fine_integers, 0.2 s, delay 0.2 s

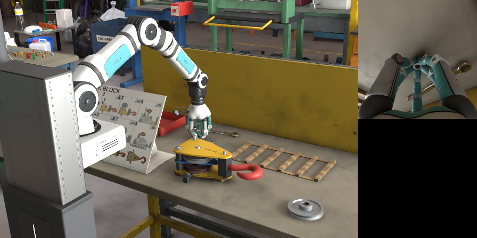R 692 -31 14, 0 0 -100, 100 -9 0, 16, tips 0 -17 146, 16 -5 146, 9 12 146, -9 12 146, -15 -5 145. Base. Camera -907 -1144 833, 74 57 -35, 59 -80 -4
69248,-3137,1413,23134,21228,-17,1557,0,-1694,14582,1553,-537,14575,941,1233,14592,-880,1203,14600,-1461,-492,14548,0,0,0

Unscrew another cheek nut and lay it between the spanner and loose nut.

69205,-3131,1315,23114,21277,-10,1813,0,-1795,14602,1664,-534,14586,1047,1377,14631,-1013,1343,14635,-1638,-508,14620,-2,-8,-2
